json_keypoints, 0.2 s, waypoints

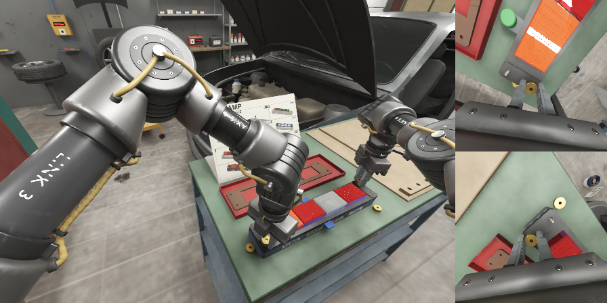R 689 -404 68, 0 0 -100, -100 -1 0, 23. L 421 -60 67, 0 0 -100, -65 -76 0, 23. Base. Camera 137 10 557, 80 10 -59, 12 -99 0
{"right": {"points": [688.5, -403.6, 187.7, 710.1, -403.7, 67.7, 667.4, -404.1, 67.6]}, "left": {"points": [421.2, -59.4, 187.0, 407.3, -75.9, 67.0, 435.1, -43.5, 67.0]}, "base": [0.0, 0.0, 0.000]}

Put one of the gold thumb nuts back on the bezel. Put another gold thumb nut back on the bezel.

{"right": {"points": [687.9, -402.8, 185.4, 696.3, -408.7, 65.4, 679.5, -397.7, 65.4]}, "left": {"points": [420.5, -58.6, 185.9, 410.6, -61.5, 65.9, 430.2, -56.1, 65.9]}, "base": [-0.1, 0.0, 0.000]}
